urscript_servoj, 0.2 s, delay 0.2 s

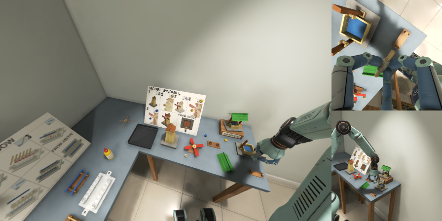R joints 45 18 117 11 38 146, 283 -296 114, 1 0 -100, -94 34 -1, 13, tips 0 -18 133, 9 7 131, -11 7 131. Torso joints 230. Base. Camera 57 207 702, 72 -4 -69, -5 -100 0
servoj([0.7797, 0.3154, 2.0507, 0.2007, 0.6592, 2.5539])
rq_move(232)
set_thumb([0.000, -0.018, 0.133])
set_index([0.009, 0.007, 0.131])
set_middle([-0.011, 0.007, 0.131])
set_torso([0.230])
set_base([0.000, 0.000, 0.0000])

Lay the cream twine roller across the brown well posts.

servoj([0.7240, 0.4377, 1.7505, 0.1613, 0.8312, 2.6591])
rq_move(255)
set_thumb([0.000, -0.015, 0.131])
set_index([0.008, 0.004, 0.130])
set_middle([-0.010, 0.006, 0.130])
set_base([0.000, 0.000, -0.0001])
